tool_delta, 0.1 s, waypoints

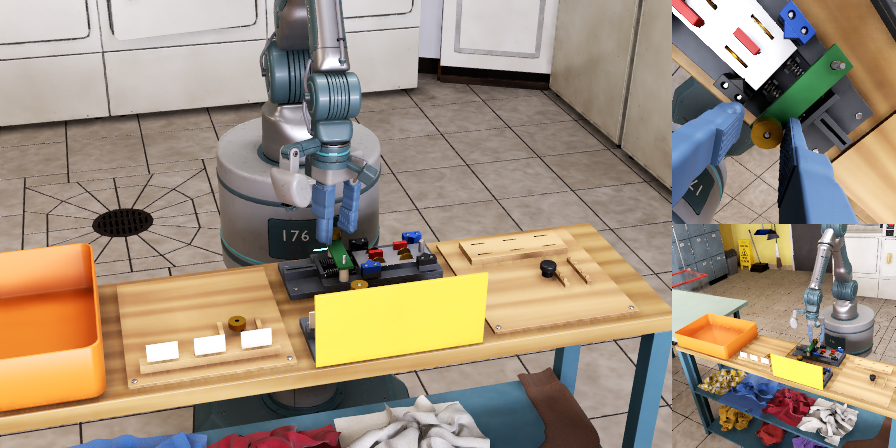R -15 857 1511, -5 100 -5, -72 -7 -69, 38. Base. Camera 1725, 0 48 87, 100 0 0

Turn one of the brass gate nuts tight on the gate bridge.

R507500500500504446501 B500500500
